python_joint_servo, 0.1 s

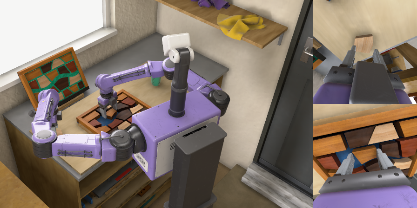R joints 98 -3 68 65 -49 -94 -102, 528 56 53, 3 -11 -99, 26 -96 11, 68. L joints 97 65 76 94 -58 -97 -59, 526 363 71, 1 -1 -100, -89 46 -1, 53. Torso joints 754. Base. Camera -854 772 1457, 61 -45 -65, -56 -83 5
right.servo_j([1.704, -0.054, 1.193, 1.135, -0.857, -1.636, -1.776])
right.gripper.move(0.068)
left.servo_j([1.685, 1.130, 1.321, 1.641, -1.019, -1.690, -1.031])
left.gripper.move(0.053)
torso.move(0.754)
base.move(0.000, 0.000, 0.000)

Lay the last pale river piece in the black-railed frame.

right.servo_j([1.676, -0.051, 1.225, 1.125, -0.909, -1.657, -1.895])
left.servo_j([1.703, 1.126, 1.320, 1.637, -0.995, -1.718, -1.022])
torso.move(0.756)
